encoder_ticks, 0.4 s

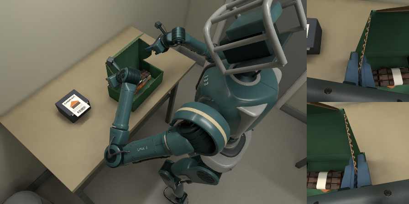R joints 38 28 -34 123 -156 94 36, 516 -134 188, 70 14 -70, 20 -98 0, 2. L joints 45 33 -42 122 -150 91 41, 517 128 190, 69 -16 -71, -23 -97 -1, 2. Torso joints 439. Base. Camera -5 572 973, 31 -48 -82, -80 -60 5
2479,2365,1656,3444,276,3115,2456,2,2558,2424,1565,3433,342,3081,2520,2,439,0,0,2048

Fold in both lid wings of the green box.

2596,2330,1483,3403,186,3233,2720,0,2674,2361,1405,3395,254,3213,2779,0,439,0,0,2048
